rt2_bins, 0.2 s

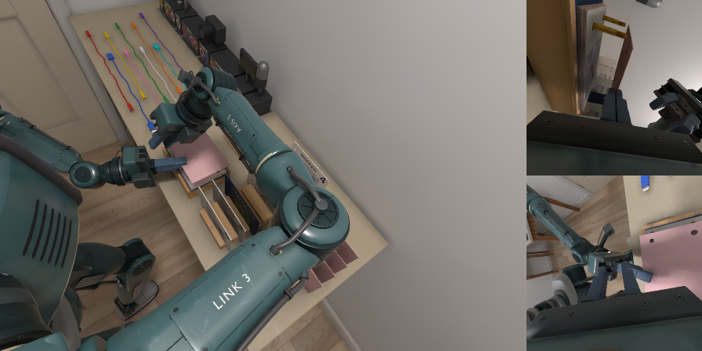R 332 140 166, -47 36 -80, 85 -4 -52, 26. L 358 111 98, 89 -45 2, 1 5 100, 0. Base. Camera 209 -249 665, 43 31 -85, 74 -65 14

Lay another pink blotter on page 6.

0 126 100 129 151 141 138 196 129 134 127 128 128 128 255 128 128 128
